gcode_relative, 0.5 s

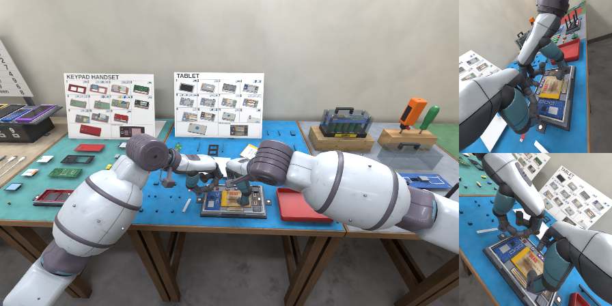R 705 -1 42, 3 6 -100, 93 37 5, 36, tips 23 19 142, 23 97 143, 8 54 93. L 713 89 42, 5 -14 -99, -62 77 -14, 0, tips 24 -49 133, 28 -65 136, 9 -54 86. Base. Camera 237 3 555, 80 3 -60, 4 -100 0

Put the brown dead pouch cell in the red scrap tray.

T1 G91 G1 X-0.7 Y6.4 Z-0.2 A-2.6 B1.5 C-17.9 S36.6
T2 G91 G1 X-3.7 Y-7.9 Z-13.1 A-0.7 B-0.5 C-6.9 S0.0
T2 M100 (thumb) -0.9 1.0 -0.4
